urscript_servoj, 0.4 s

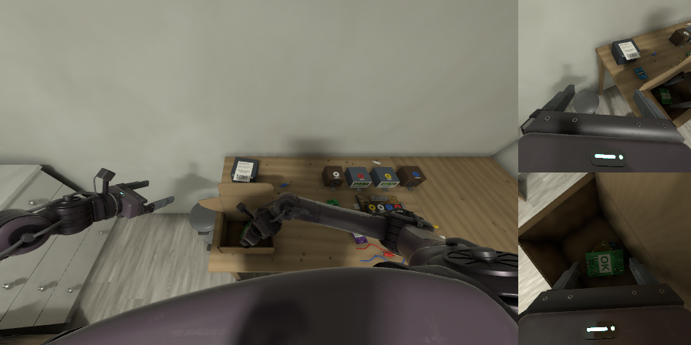R joints 27 35 -67 108 -53 -51 75, 357 -17 854, 23 26 -94, 75 -66 0, 91. L joints 19 94 -47 122 -15 3 73, 476 266 1043, 58 -50 -64, -65 -76 0, 110. Torso joints 844. Base. Head -10 53. Camera 127 -11 1546, 59 -11 -80, -18 -98 0
servoj([0.4687, 0.6113, -1.1669, 1.8932, -0.9184, -0.8941, 1.3139]) # right
rq_move(44) # right
servoj([0.3353, 1.6398, -0.8280, 2.1331, -0.2631, 0.0456, 1.2693]) # left
rq_move(0) # left
set_torso([0.844])
set_base([0.000, 0.000, 0.0000])
set_head([-0.1790, 0.9295])

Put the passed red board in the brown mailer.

servoj([0.4450, 0.7771, -1.0091, 2.1469, -1.1853, -0.8999, 1.6686]) # right
rq_move(88) # right
servoj([0.3344, 1.6386, -0.8289, 2.1335, -0.2621, 0.0434, 1.2677]) # left
